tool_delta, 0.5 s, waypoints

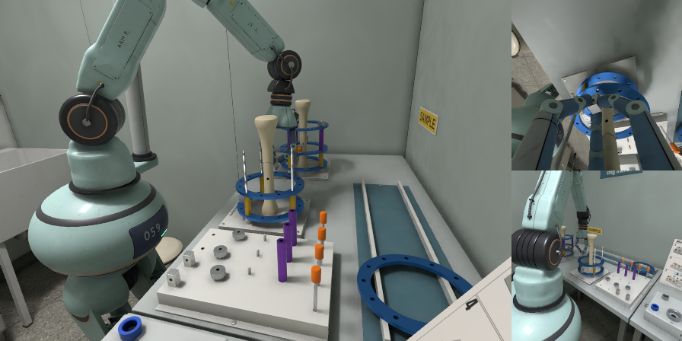R 46 235 774, -12 99 -6, 42 -1 -91, 13, tips 0 -16 146, 10 5 145, -14 7 146. Base. Camera 349, -2 33 94, 100 6 0

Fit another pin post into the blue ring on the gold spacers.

R503502513503500499487t500511494i497496498m510489494 B500500500
